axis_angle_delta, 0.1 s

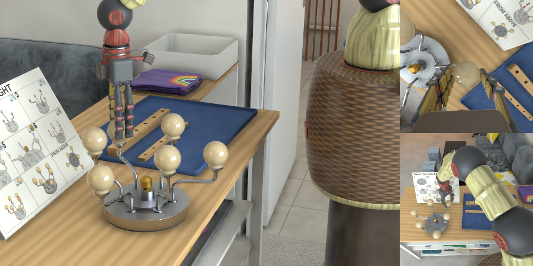R 682 146 1023, 1 -1 -100, 46 -89 1, 57. Base. Camera 436 1673 1602, 3 -93 -36, -100 -3 0

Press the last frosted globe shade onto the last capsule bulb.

position: -0.1 0.0 0.2; rotation: 0.81 0.59 -0.07 1.1; gripper: 9.0
base: 0.0 0.0 0.0
